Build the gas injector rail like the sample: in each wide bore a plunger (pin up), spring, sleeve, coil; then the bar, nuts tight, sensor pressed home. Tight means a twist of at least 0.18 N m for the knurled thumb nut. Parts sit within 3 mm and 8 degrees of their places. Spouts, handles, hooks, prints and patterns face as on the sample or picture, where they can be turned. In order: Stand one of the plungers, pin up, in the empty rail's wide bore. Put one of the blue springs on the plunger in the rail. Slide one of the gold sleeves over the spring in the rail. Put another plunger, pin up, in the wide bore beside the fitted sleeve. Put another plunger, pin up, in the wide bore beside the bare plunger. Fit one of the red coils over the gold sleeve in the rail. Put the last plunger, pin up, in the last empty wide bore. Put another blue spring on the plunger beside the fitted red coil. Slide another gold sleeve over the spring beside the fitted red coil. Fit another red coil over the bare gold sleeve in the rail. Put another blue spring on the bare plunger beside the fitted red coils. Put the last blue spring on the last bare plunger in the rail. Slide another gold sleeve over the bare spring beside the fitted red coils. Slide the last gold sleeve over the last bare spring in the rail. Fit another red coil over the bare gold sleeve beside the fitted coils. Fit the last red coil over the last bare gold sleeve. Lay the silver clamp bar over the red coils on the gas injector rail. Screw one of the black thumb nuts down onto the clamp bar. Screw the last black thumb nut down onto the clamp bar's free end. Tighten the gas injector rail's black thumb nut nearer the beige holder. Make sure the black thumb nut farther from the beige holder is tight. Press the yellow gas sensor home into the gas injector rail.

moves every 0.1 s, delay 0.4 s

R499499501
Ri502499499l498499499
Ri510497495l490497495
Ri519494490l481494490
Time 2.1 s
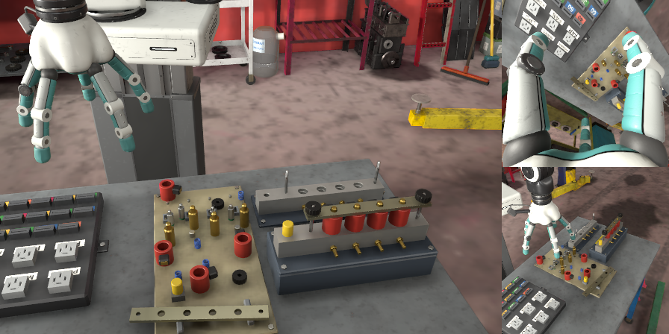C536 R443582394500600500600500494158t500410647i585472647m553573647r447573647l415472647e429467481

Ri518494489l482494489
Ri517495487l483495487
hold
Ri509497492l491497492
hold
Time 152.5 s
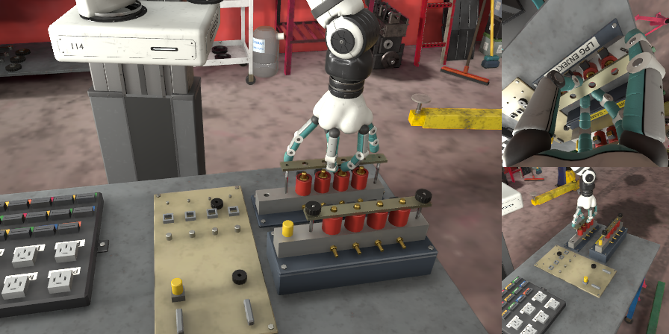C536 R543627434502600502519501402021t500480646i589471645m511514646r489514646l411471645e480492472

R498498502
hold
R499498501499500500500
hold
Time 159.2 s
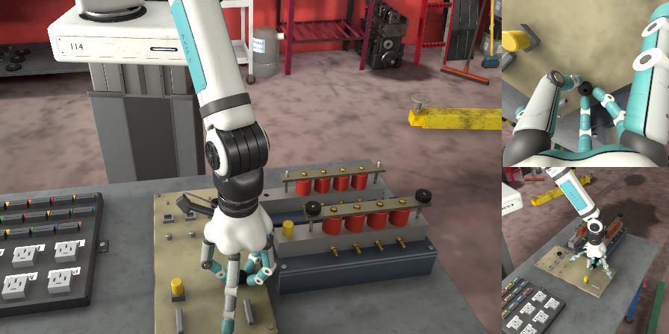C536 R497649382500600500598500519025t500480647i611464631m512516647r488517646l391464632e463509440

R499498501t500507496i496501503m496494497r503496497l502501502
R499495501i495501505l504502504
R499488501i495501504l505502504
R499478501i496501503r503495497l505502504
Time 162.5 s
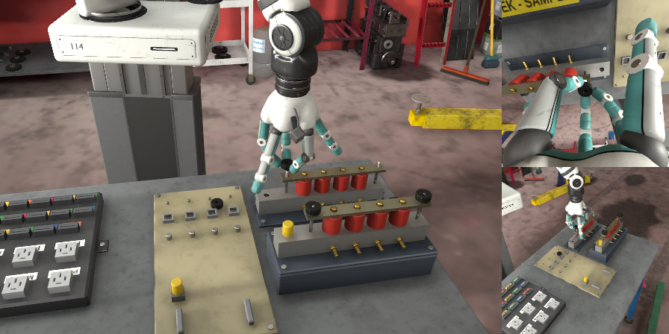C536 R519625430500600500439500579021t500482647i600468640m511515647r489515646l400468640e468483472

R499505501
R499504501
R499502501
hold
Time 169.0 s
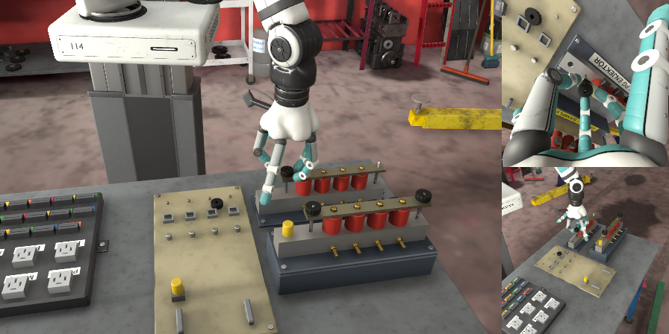C536 R519629431500600500600500492033t500476646i610464632m515520647r485520647l388464629e470486470

R498499501499447500500
R499499501499447500500t500501500m499499500r501499500
R499499501500447500500t500504500m497496500r503496500
R499499501500447500500t500505500r504496500
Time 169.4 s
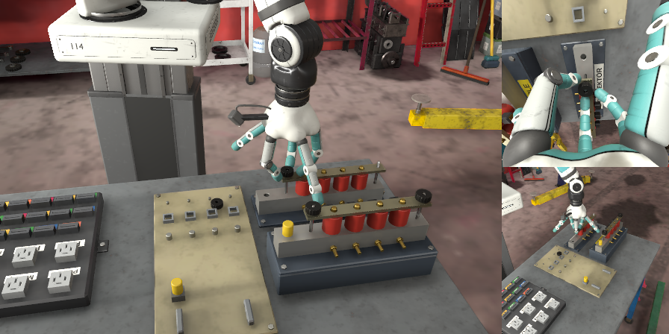C536 R519629431500600500569500572033t500476646i612464629m515520647r485519647l388464629e470486470

R499499501500447500500t500505500m497495500r504496500
R499499501500447500500t500505500m496495499r504495499
R499499501500461500500t500499500m496495499r501499499
R499499500500482500500t500503498m498497498r502497498
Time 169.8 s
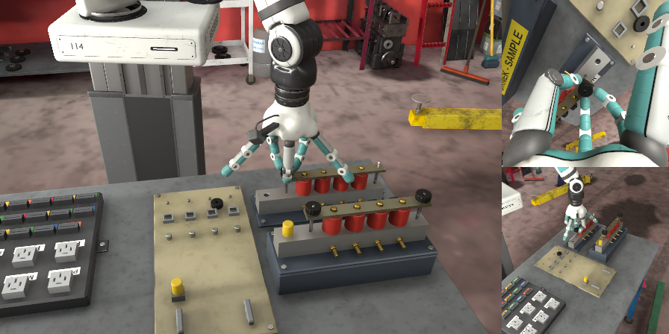C536 R519629431500600500498500600028t500478646i613463629m513518647r487518647l388464629e470486470

Rt500508495i497501502m497494496r505495496l504501504
Rt500512494i494502506m496491495r507492495l506502505
Ri494502505m496491495l506502505
R499498501499513500500t500510495i494502505m496490495l506502505
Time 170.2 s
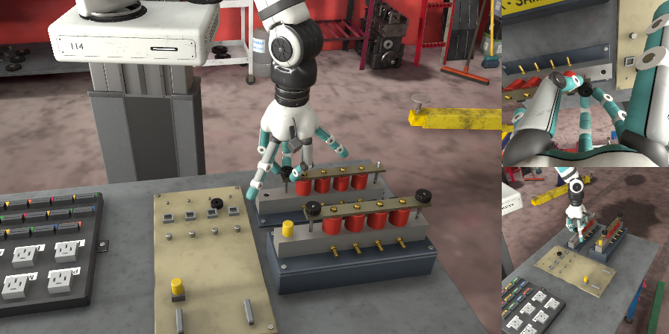C536 R519629431500600500439500579022t500480647i613463629m510516648r489515647l388464629e470486470

R499498501499534500500i494502505r506492495l506502505
R499498501500548500500i494502505l506502505
R499498500500552499500i494502504l506502504
R499499500500553500500
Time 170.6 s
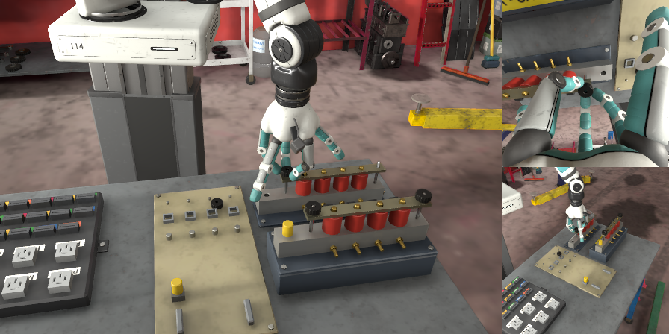C536 R519630431500600500440500580020t500482646i607465634m510516647r489515647l393465635e470486470

R498498501500553500500
R498498501500553500500i495502503r504492496l504501502
R498498501500553500500i494502503l505502503
R499498501500553500500
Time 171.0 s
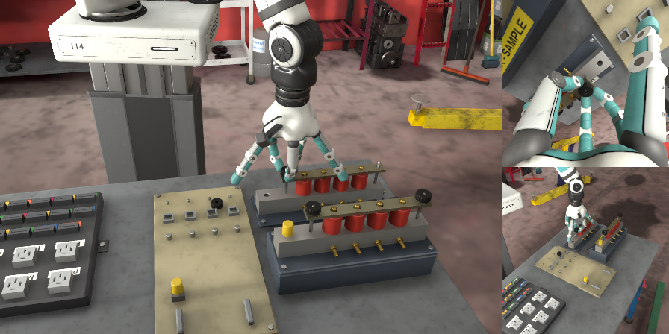C536 R519630431500600500504500600020t500482646i599467640m511515647r490515646l401468640e470486470

R499498501500553500500i496502502l504501502
R499498501500552500500i496502502
R499498501500552500500
R499498501500553500500l502501501
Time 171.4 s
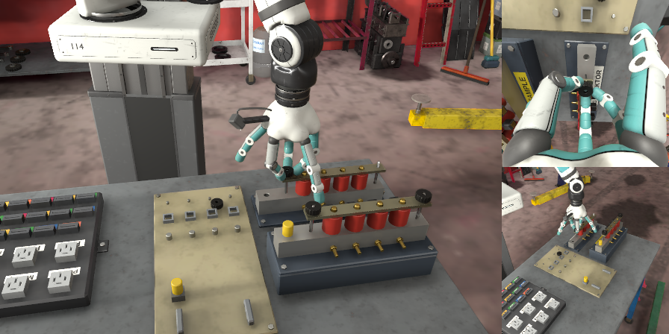C536 R519630431500600500574500568020t500482646i594469643m511515647r490515647l405469643e470486470

R499498501500553500500
R499498501500553500500
R499498502500553500500
R499498502500553500500
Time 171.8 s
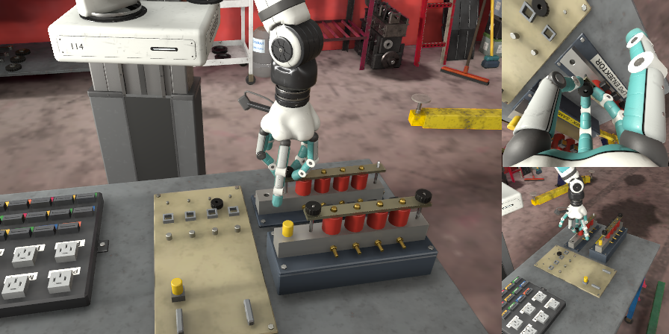C536 R519630431500600500600500507020t500482646i590471645m511515647r490515646l408470644e470486470

R499498501500552500500
R499498501499552500500
R500498501499553499500r503491496l502500500
R500498501500553499500
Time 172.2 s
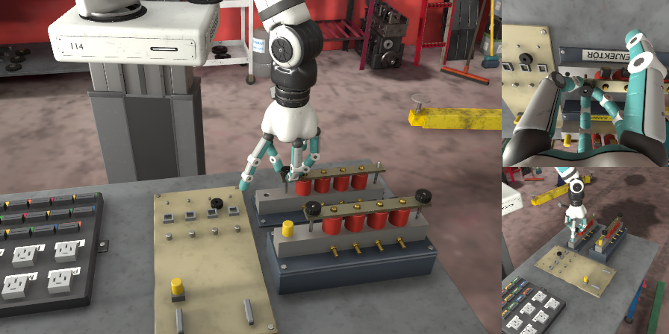C536 R519630431500600500575501434020t500482646i589471645m511515647r490515646l409471645e470486470

R500498501500553499500
R500498501500553500500
R500498501500553500500
R500498501500552500500
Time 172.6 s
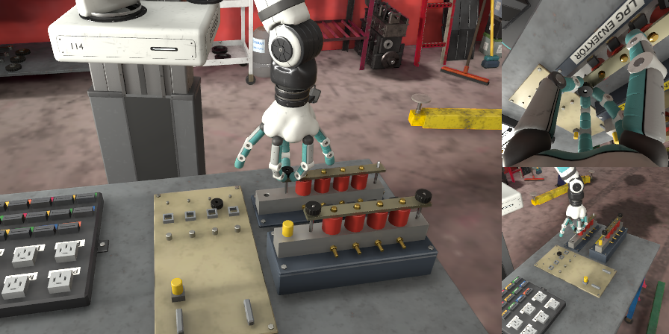C536 R518630431500600500498500400020t500482646i589471645m511515647r489514647l411471645e470486470

R499498501500552500500
R500498501499553499500
R500498501499553499500
R500498500500553500500
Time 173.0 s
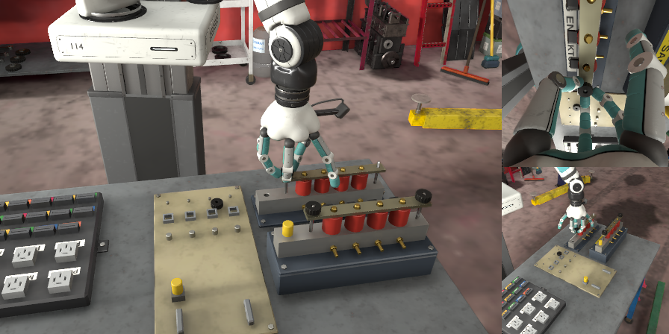C536 R519630431500600500435500424020t500482646i589471645m510515647r489514647l412471645e470486470

R500498500500553500500
R499498500500539500500
R499498500500518499500
hold
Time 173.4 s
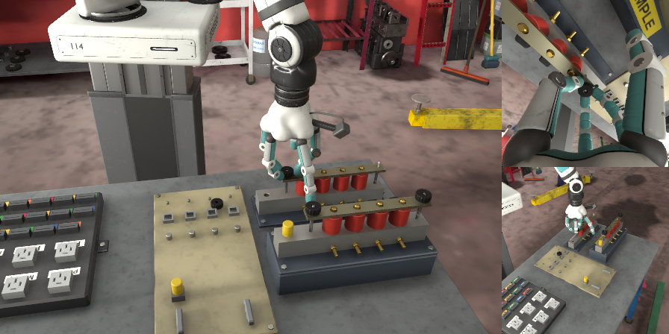C536 R519630431500600500400500501020t500482646i589471645m511515647r489514647l412471645e470486470

R499498500499500500500
Rm496490494r505492495
hold
Rt500509495m496491495
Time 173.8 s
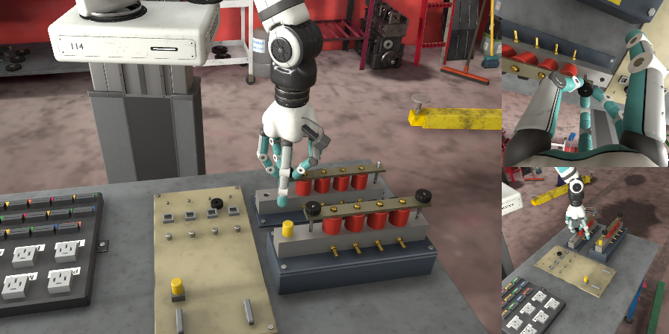C536 R519630431500600501411500545020t500482646i589471645m511515647r489514647l412471645e470486470

R500498500500498500500t500505498m498496498r502496498
R500498500500495500500t500500499m500500501r500500501
R499498500500481500500t500499500m500501500r499500500
R499499500500462500500r500500499
R499499501500450500500t500499500m501500499r500501499
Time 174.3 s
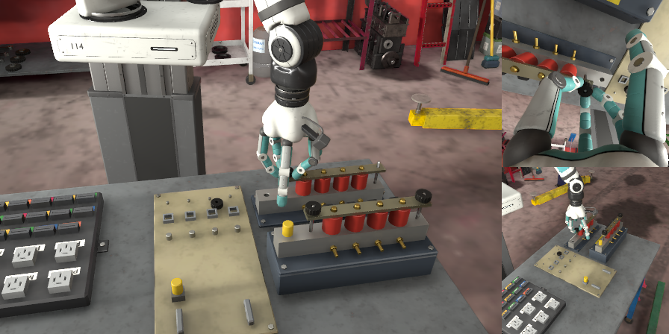C536 R519630431500600500411500545020t500482646i589471645m511515646r489514647l412471645e470486470

R499499501500447500500t500498500i503499499m502501499r500502499l497499499
R499499501500446500500t500495500i506498497m504504499r498505499l494498497
R499499501500446500500t500496500i513496492m503503500l488496493
R499499501500447500500i515495490r498503500l487496492
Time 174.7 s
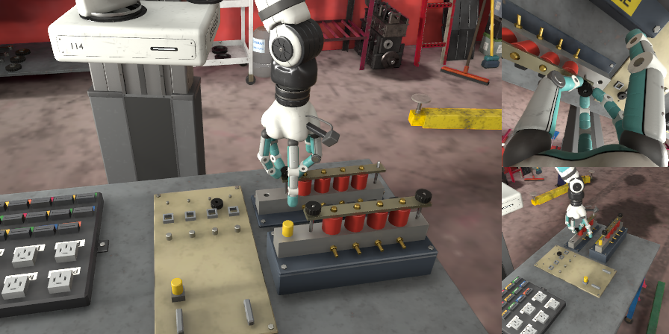C536 R519629431500600500402500518024t500480646i589471645m511517647r487515648l412471645e470486470

R498499501500447500500i514495490l488496492
R498499501500447500500i510497493l491497494
R499499501500447500500i507498495l493498495
R499499501500447500500l494498495
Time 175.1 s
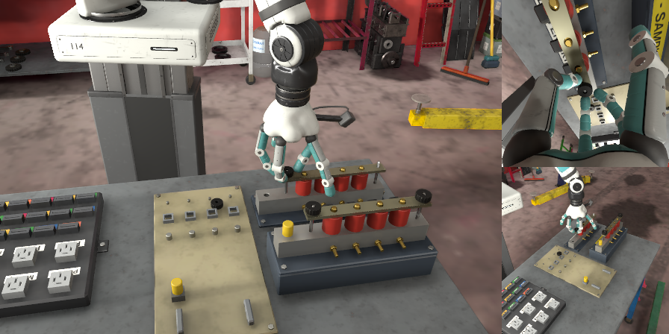C536 R519629431500600500418500443032t500476646i596469642m514519646r486519646l406469642e470486470

R499499500500447500500i502499498l495499496
R499499500500447500500
R500499501500447500500
R499499501500447500500
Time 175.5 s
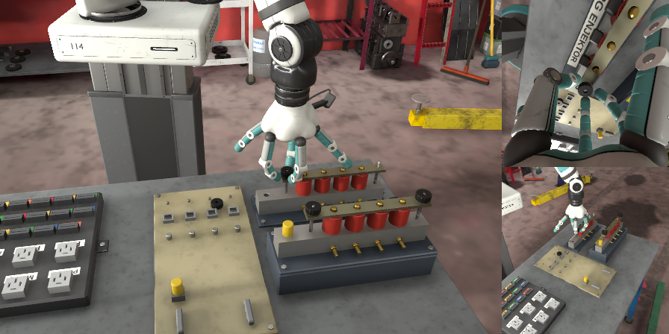C536 R519629431500600500473500404033t500476646i610465632m514520647r485520646l393465634e470486470

R499499501500446500500
R499499501500446500500
R499499501500447500500
R499499501500447500500
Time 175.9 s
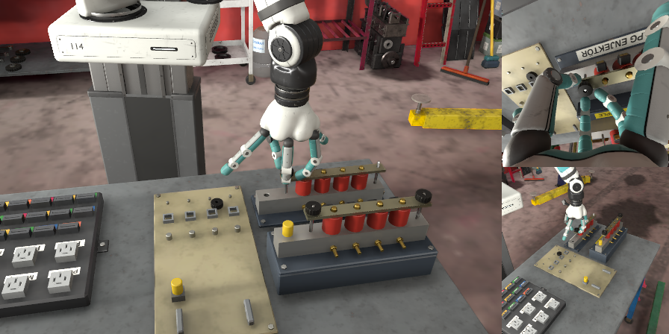C536 R519629431500600500557500418033t500476646i612464630m514520647r485520646l387463629e470486470

R499499501499447500500
R499499501499447500500
R499499501500447500500
R499499501500447500500
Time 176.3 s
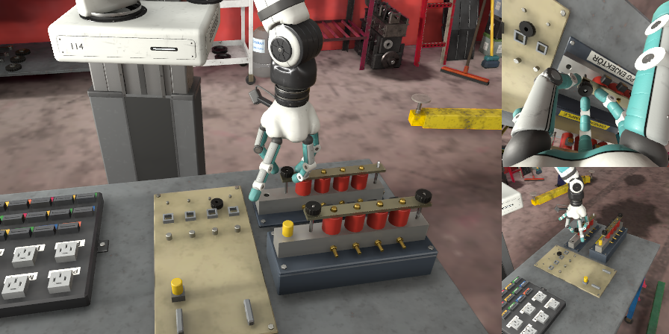C536 R519629431500600500599500483033t500476646i613463629m515520647r485520646l387463629e470486470

R499499501500447500500
R499499501500447500500
R499499501499447500500t500502500m498498500r502498500
R499499501499447500500t500504500m497496500r503497500
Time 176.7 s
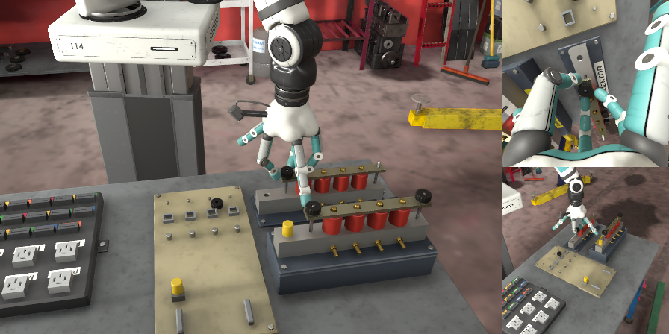C536 R519629431500600500587500550033t500476646i613463629m515520647r485520646l387463629e470486470

R499499501500447500500m497496500r503496500
R499499500500447500500t500504500m497496500r503496500
R499499500500453500500t500504500m497496500r503496500
R499499501500473500500t500504501m500499500r501498500
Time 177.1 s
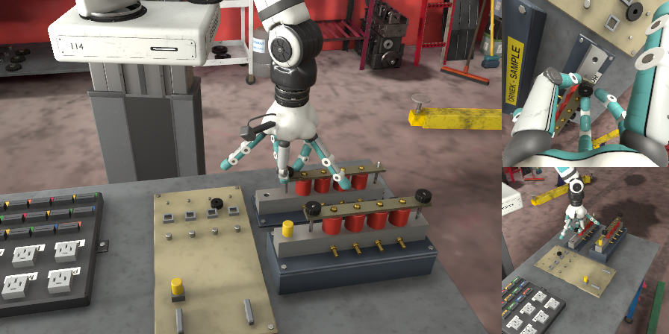C536 R519630431500600500516500599033t500476646i613463629m514519647r485520646l387463629e470486470

R499499501500491500500t500501500m499498499r501498499
Rt500505497i499500501m497494497r504496497l502500501
Rt500509494i495501504m494491495r506493495l505501504
R499499501500507500500t500507496i492502507m496493496r505495497l506502505
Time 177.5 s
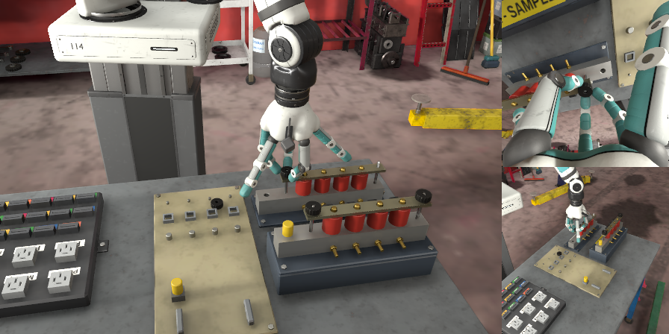C536 R519630431500600500444500583023t500481646i613463629m511516647r488516647l387463629e470486470

R499499501500526500500i494502505l506502505
R499498501500544500500i494502505l506502505
R499498501500551500500t500507496i494502505m495494496r504494497l506502505
R499499501499552500500t500509495m494493495r504493496l506502504
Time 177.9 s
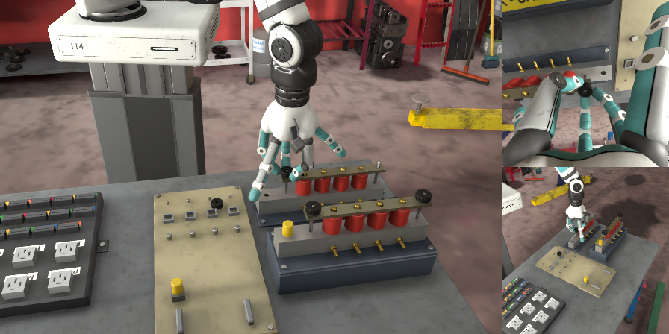C536 R519630431500600500438500578021t500482646i611464631m511515647r489515646l390464631e470486470

R499499501499553500500t500510495i498501502m493493495r504492496l506502504
R499498501500553500500r504492495l506502504
R499498500500553499500l507502504
R500498500500553499500
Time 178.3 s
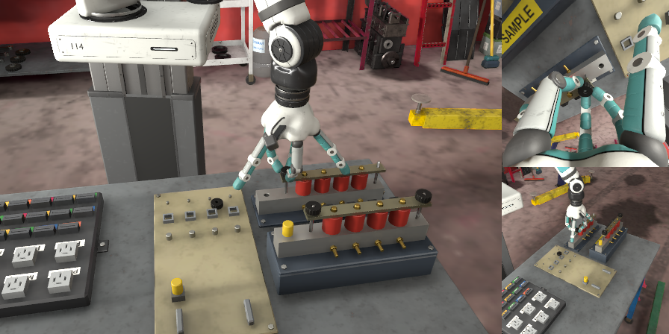C536 R519630431500600500487500599021t500482646i602466638m512514647r490516647l396466637e470486470

R500498500500553500500
R500498500500552500500l503501502
R499498501500552500500
R499498501500553500500
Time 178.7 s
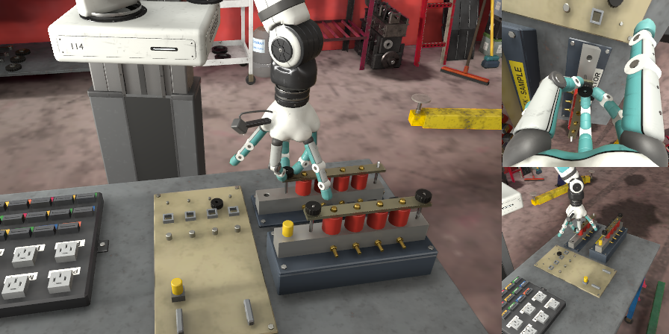C536 R519630431500600500561500580021t500482646i599468641m511514647r489515646l404469642e470486470

R499498500500553500500
R499498500500553500500
R499498500500553500500m492493495r504492496l499500499
R499498501499552500500
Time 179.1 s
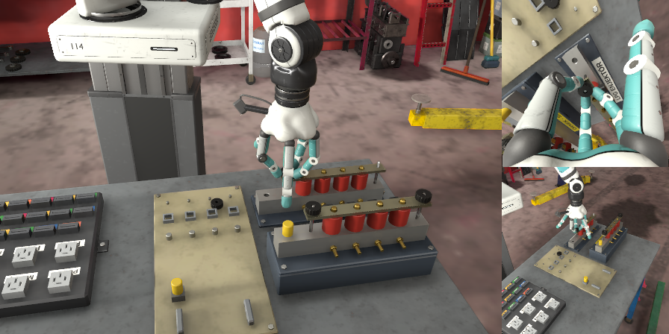C536 R519630431500600500599500514021t500482646i598468641m511514647r490515646l408470644e470486470

R499498501499552500500
R499498500500553499500t500510494l502501500
R499498500500553499500
R499498500500553500500
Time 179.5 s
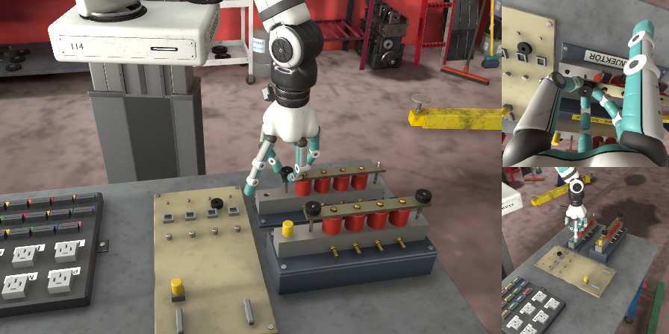C536 R519630431499600500580501440021t500482646i598468641m511514647r490515646l409470645e470486470

R499498501500552500500
R499498501500552500500
R499498501500553500500
R499498501500553500500
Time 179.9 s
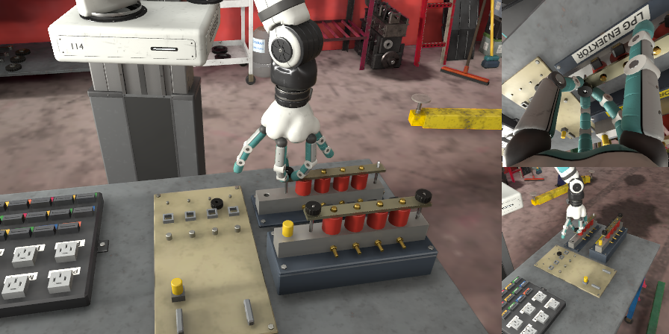C536 R519630431500600500515500401020t500482646i598468641m511514647r489515646l411471645e470486470

R499498501499553500500
R499498501499553500500
R499498501500552499500
R499498501500552499500
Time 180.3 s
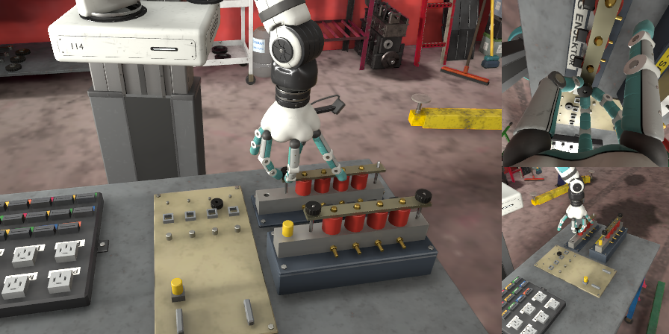C536 R519630431500600500442500419020t500482646i598468641m510514646r489515646l411471645e470486470

R499498501500553500500
R499498501500547500500
R499498501500527500500
hold
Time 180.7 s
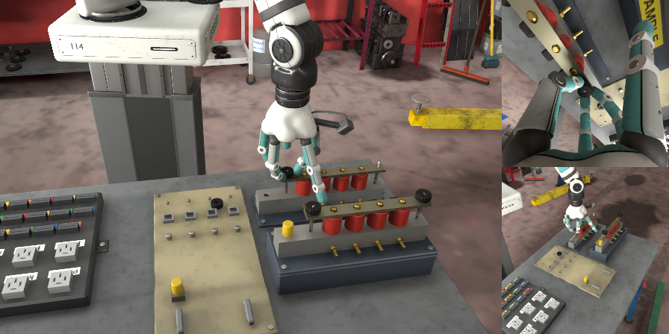C536 R519630431500600500401500483020t500482646i598468641m510515646r489515646l411471645e470486470

hold
hold
hold
R500497501
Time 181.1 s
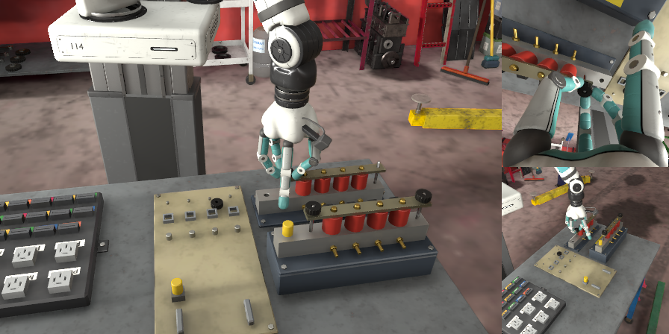C536 R519630431500600500410500544020t500482646i598468641m510515646r489515646l411471645e470486470

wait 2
R499497501499497500500t500506497i501500499m496495497r503495497
R499497501499491500500t500501499i501500500m499499499r501499499
R499498501500475500500t500499500m501500500r500501500
R499498501500458500500m501500500
R499499501500449500500t500499500m501500500r500501500
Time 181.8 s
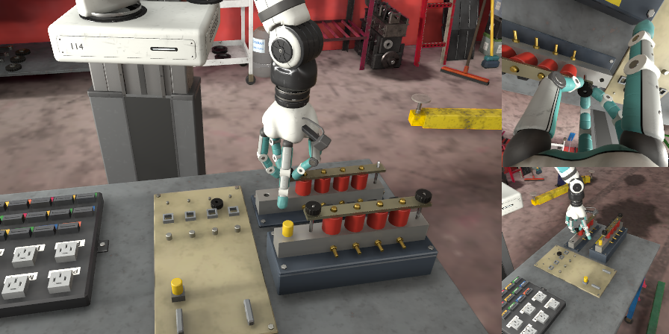C536 R519630431500600500410500544021t500482646i598468641m510515647r489515646l411471645e470486470

R499499501500447500500t500499500i499500501
R499499501500446500500t500496500i501500500m503503500r498503500l497499499
R499499501500447500500i501499499
R499500501500447500500t500498500i504498497m502503500l493498496
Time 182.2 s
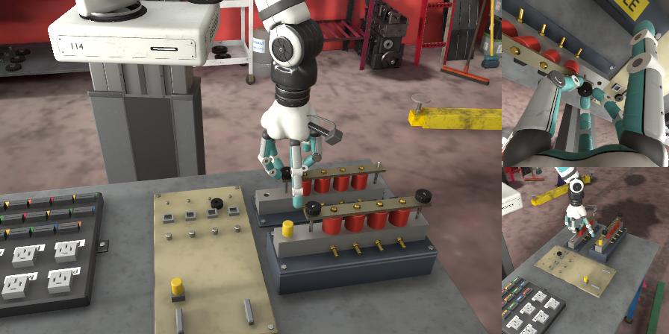C536 R519629431500600500402500520024t500481646i598468641m511516647r488516647l411471645e470486470

R499499501500447500500t500499500i509497493l488496493
R499499501500447500500i507498494l487496492
R499499501500447500500i510497492l489496493
R499499501500447500500l491497493
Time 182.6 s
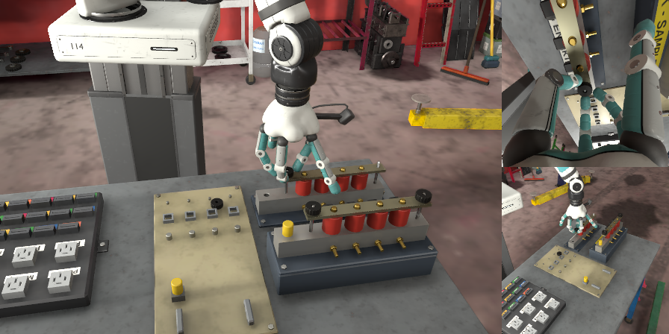C536 R519629431500600500417500444028t500478646i599468641m513518647r487518647l409471644e470486470

R499499501500447500500t500499501l493498494
R499499501500447500500
R499499501500447501500i503499497l497499497
R499499500500447501500
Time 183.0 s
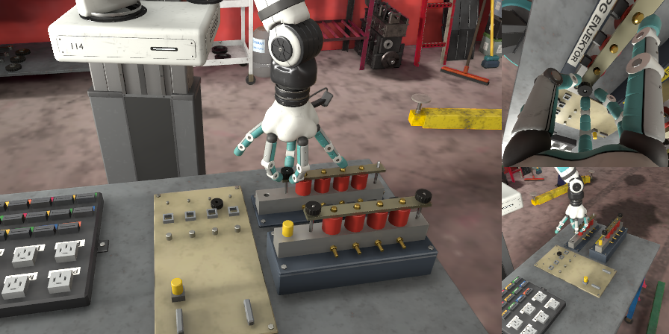C536 R519629431500600500480500402032t500476646i603466638m514520647r486519647l397467637e470486470

R499499501500447500500
R499499501500447500500i503499497
R499499501500447500500
R499499501500447500500
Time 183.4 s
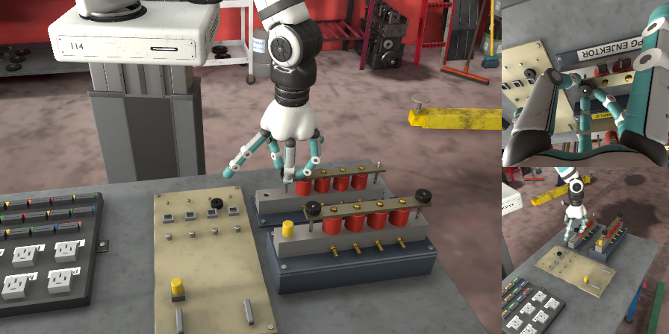C536 R519629431500600500563500423033t500475647i611464631m514520647r486519647l388464630e470486470

R499499501500447500500
R499499501500447500500
R499499501500447500500
R499499501500447500500
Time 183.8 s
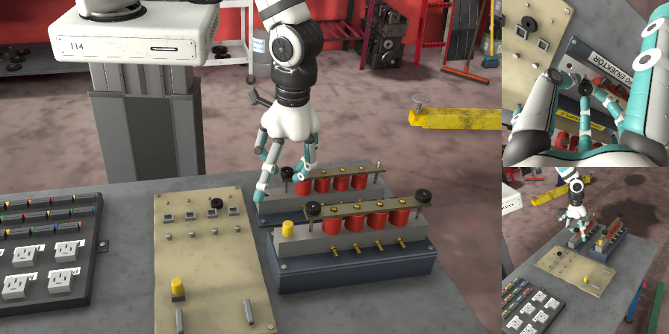C536 R519629431500600500598500481033t500475647i611464631m514520647r486519647l388464629e470486470

R499499501500447500500
R499499501500447500500t500502500i501500499m499498500r501499500
R499499501500447500500t500506500m497495500r503496500
R499499501500447499500r503495500
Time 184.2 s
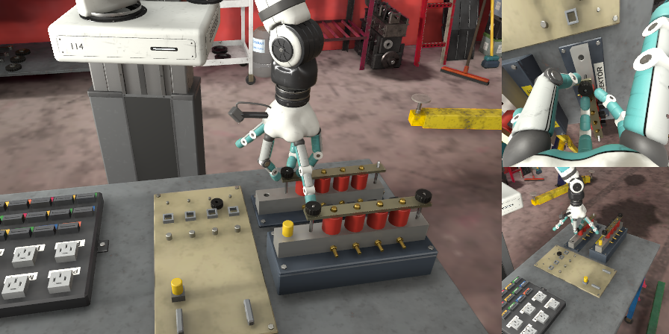C536 R519630431500600500577500564033t500475647i611464630m514520647r486519647l387464629e470486470

R499499501500447499500t500506499i502499498m496495499r504495499
R499499501499447500500t500506499r504495499
R499499500499461500500t500502499m498497499r502499499
R499499501500482500500t500506497i500500499m497494497r504496497l502500502
